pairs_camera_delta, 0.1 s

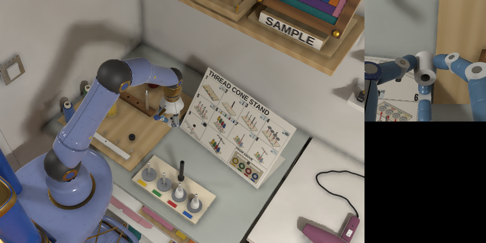R -43 -5 1637, -3 58 81, -40 -75 52, 24, tips 0 -20 146, 18 10 147, -18 10 147. Base. Camera 1439, 4 -59 -80

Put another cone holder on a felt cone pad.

position x=-5 y=+35 z=-43 rotation rx=-0.6 ry=-0.4 rz=+0.2 grip=-15 thumb thumb_x=+0 thumb_y=+10 thumb_z=-4 index index_x=-15 index_y=-8 index_z=-7 middle middle_x=+15 middle_y=-7 middle_z=-7 | base forward=+0 left=+0 turn_left=+0.0
